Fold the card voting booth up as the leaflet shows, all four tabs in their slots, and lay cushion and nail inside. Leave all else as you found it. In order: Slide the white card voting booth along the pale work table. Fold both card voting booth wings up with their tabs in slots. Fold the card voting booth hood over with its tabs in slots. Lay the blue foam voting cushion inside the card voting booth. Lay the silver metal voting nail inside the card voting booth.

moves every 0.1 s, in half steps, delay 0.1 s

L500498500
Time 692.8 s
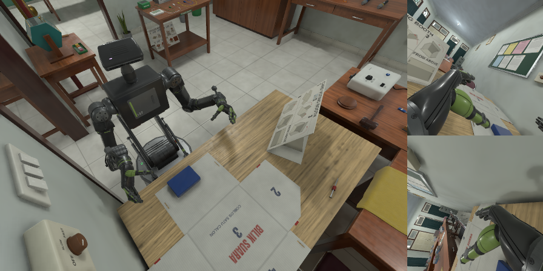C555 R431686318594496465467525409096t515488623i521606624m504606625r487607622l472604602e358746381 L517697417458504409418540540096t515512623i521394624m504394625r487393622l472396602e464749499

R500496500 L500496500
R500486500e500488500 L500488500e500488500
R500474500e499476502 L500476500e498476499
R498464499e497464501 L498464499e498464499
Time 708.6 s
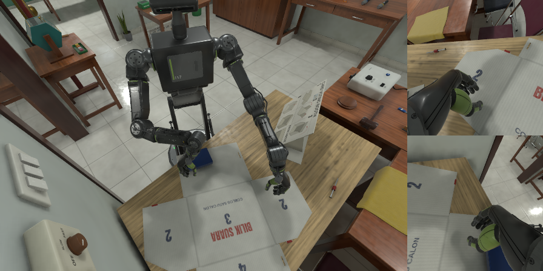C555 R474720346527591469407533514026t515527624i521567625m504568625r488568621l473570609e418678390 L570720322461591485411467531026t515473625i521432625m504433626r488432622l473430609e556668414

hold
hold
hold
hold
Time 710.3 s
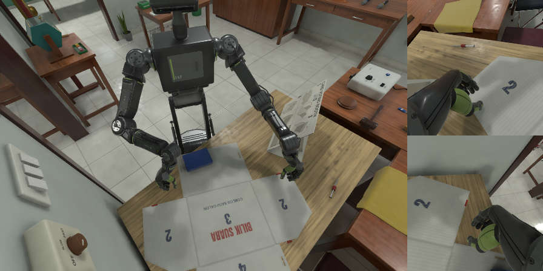C555 R446720327534591476406533493026t515527624i521567625m504568625r488568621l473570609e394670389 L595720341468591473406467500026t515473625i521432625m504433626r488432622l473430609e570676431

R415498445500480500500 L556506543500478500500
R413500445500480500500e460472502 L538522520500486500500
R415500445500482500500e467472498 L517538499
R422502448498484499500 L506540489501498498500
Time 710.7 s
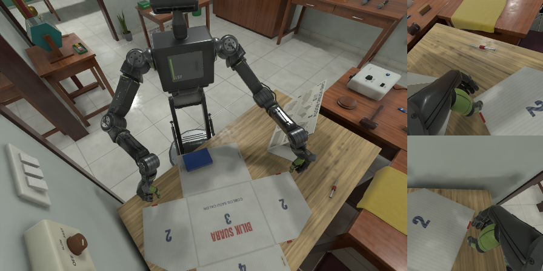C555 R425721313538591482408534478026t515527624i521567625m504568625r488568621l473570609e385665390 L606725347471591469407466488026t515473625i521432625m504433626r488432622l473430609e572676433

R437508455498486499500 L501532490
R460520466499490502500 L499516496
R485534476
R499540483
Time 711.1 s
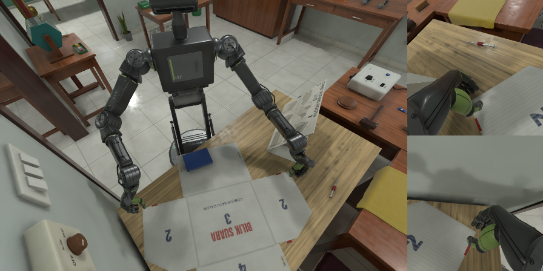C555 R415726305539591485410533471026t515527624i521567625m504568625r488568621l473570609e386664389 L606730346472591469406467487026t515473625i521432625m504433626r488432622l473430609e570676431

R504534489498500499500
R504520495
L499496502
hold
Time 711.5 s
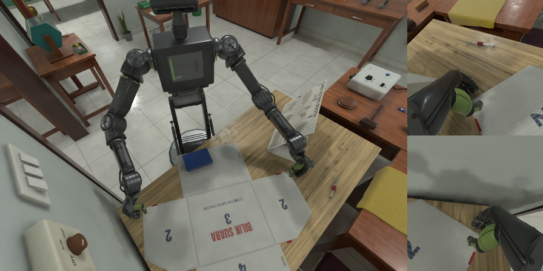C555 R416731303539591485410533471026t515527624i521567625m504568625r488568621l473570609e389666388 L607730346472591469406467487026t515473625i521432625m504433626r488432622l473430609e570676431

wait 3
L499498502
L501498503
hold
hold
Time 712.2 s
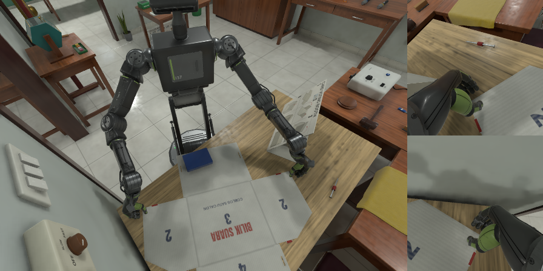C555 R416731303539591485410533471026t515527624i521567625m504568625r488568621l473570609e389666388 L607730346472591469406467487026t515473625i521432625m504433626r488432622l473430609e570676431

hold
R501504498 L497504497
R502510494 L494510494
R501510496 L493512496
R500508500 L498508499
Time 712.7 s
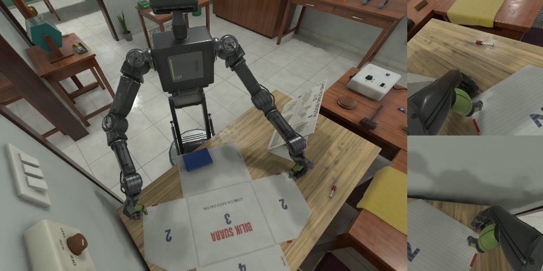C555 R416733302539591485410533471026t515527624i521567625m504568625r488568621l473570609e391666387 L606732345472591470406467487026t515473625i521432625m504433626r488432622l473430609e569676429

R497508501 L499508502
R499510502 L499508502
R501510503r499503502
Rm499502502 Lm499499500
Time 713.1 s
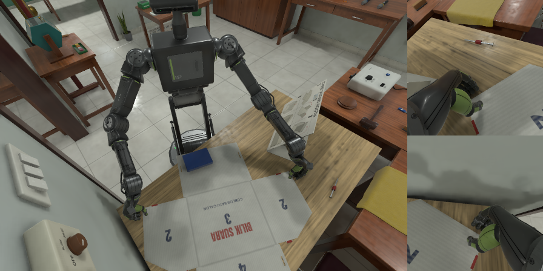C555 R416733302538591484410533471025t515527624i521567625m504566624r488565620l473570609e392666387 L606733345473591469406468487025t515473625i521432625m504434625r488434621l473430609e569675428

Rr499505503 Lm499498500r499497501
hold
R504508506m500503502r500506503 L495506503r499496501
R510506507m500504502r500507502 L489504501
R513506511m500504501r500507502 L481504500m500498501r499496501
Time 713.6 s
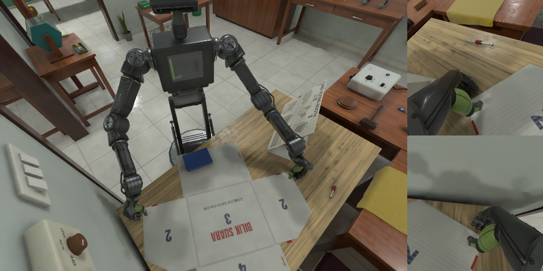C555 R416733302538591485410533471025t515527624i521567625m504566625r488566621l473570609e392666387 L606733344473591469406468487026t515473625i521432625m504433625r487433621l473430609e569675428

R518506510r499507502 L479506500
R520508511 L479506500m501500500r500497502
R522508509 L480506498
R520508509m500499500r499503501 L482504498
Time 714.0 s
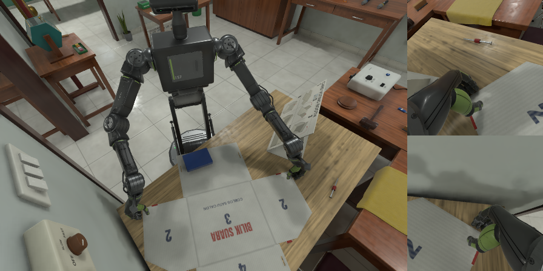C555 R418733303538591484410532471027t515527624i521567625m504570626r488570622l473570609e393667387 L603733344473591470406468487026t515473625i521432625m504432625r487432621l473430609e568676429

R517500507m500498499r499502501 L484498499m500501500
R515492507m500496499 L488490498
R511484506m500493498r500499500 L490482499m500506499
R509474505m500490498r500498500 L491472501m500508498r500502499
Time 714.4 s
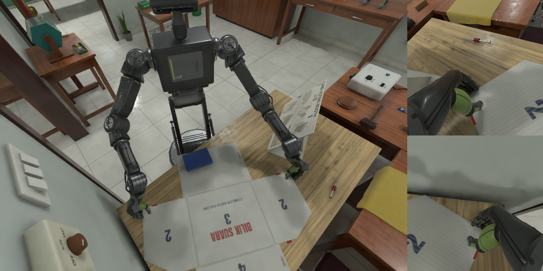C555 R420732303538591485410532471029t515527624i521567625m504575627r487573623l473570609e392667387 L602731344473592470406468487029t515474625i521432625m504426627r487428623l473430609e568677429

R513456506m500489497r501497500e494482494 L487458500m500510498r500503499e510490501
R517442505m500488497r501496499e492476491 L484446499m500511497r500504499
R523432505m500486496r501495499 L478434497m500512497r500505499
R529428507m501485496r501494498 L473426493m500514496r500506498
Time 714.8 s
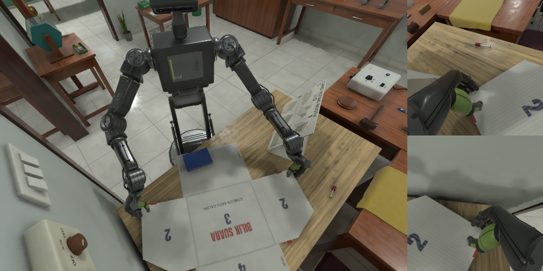C555 R421720303537591484410532471029t515527624i521567625m504574627r487572623l473570609e389662386 L600720344474592470406469487029t515474625i521432625m504426627r487428623l473430609e570675430

R537422510m501484495 L463422490m500515495
R544420512m501484495r500494498 L455422490m500516495r501506498
R555424513m500484495r500495499 L445426487m500515495r501505499
R555434513t500498501i500502500m500491497r500499500l500501500 L445434487t500501500i500499500m500510496r501502499l500499500
